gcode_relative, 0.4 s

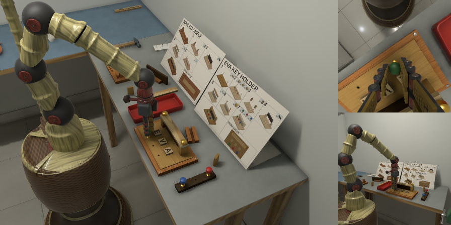R 364 -180 69, 0 0 -100, 54 84 0, 22. Base. Camera 44 -1112 1073, 30 67 -68, 91 -42 0

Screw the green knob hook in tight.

G91 G1 X0.0 Y0.0 Z0.0 A-0.1 B0.0 C-37.1 S0.0
